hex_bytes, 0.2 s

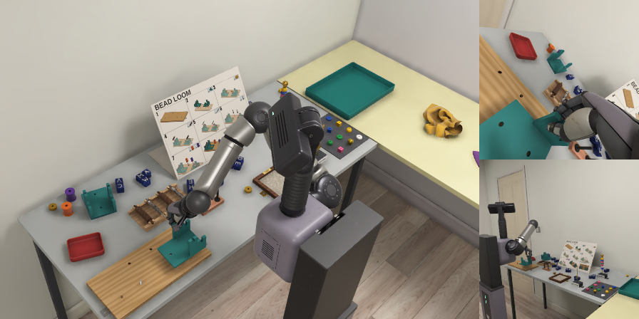R -113 1292 1064, 3 100 -3, -68 4 73, 4, tips 13 31 104, 20 48 105, 5 48 104, -8 36 46. Base. Camera 2210, 4 68 73, 100 -7 0

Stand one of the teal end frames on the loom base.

7FD80580B800800800FFF800800800800800800800800800800800800800800800
